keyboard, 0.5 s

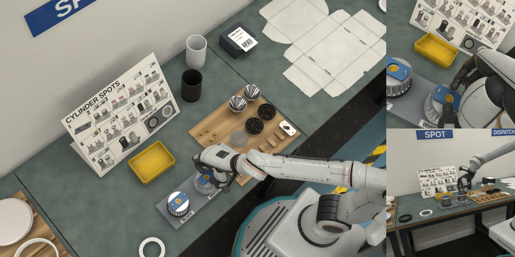R 112 1486 546, -12 98 -13, -69 1 72, 16, tips 24 40 155, 25 92 156, 9 63 90, -14 61 80, -32 60 72. Base. Camera 1566, 4 89 45, 100 -4 0

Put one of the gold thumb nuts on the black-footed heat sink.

> z11 thumb -1 -6 0 index -1 7 0 middle 0 -1 14 ring 0 -2 6 little 0 -2 7
